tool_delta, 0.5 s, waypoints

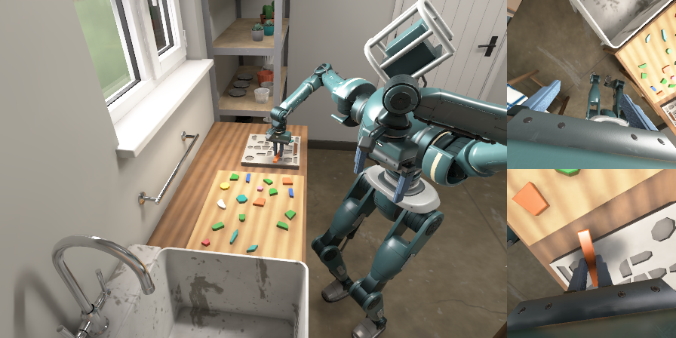R 100 810 1260, 1 100 0, -92 1 38, 17. L 271 436 551, 0 100 0, -44 0 90, 110. Base. Camera 887, -2 58 81, 100 3 0

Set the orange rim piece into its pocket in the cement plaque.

R399523501500499478483 L500500500
